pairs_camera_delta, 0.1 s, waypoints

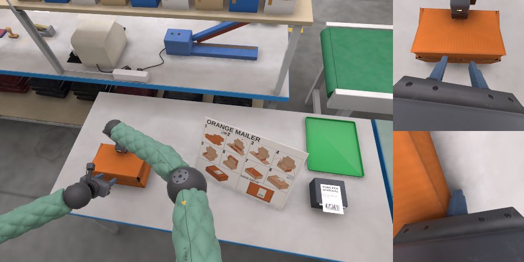R -333 88 1273, 7 45 89, 16 -89 43, 0. L -374 201 1069, 15 -9 98, 94 31 -11, 49. Base. Camera 1125, -6 -52 -85

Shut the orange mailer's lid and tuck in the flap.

R: position x=+1 y=+4 z=+5 rotation rx=+1.2 ry=+0.0 rz=-0.3 grip=+1 | L: position x=-4 y=-20 z=-7 rotation rx=-7.1 ry=-0.4 rz=-4.9 | base forward=+0 left=+0 turn_left=+0.0
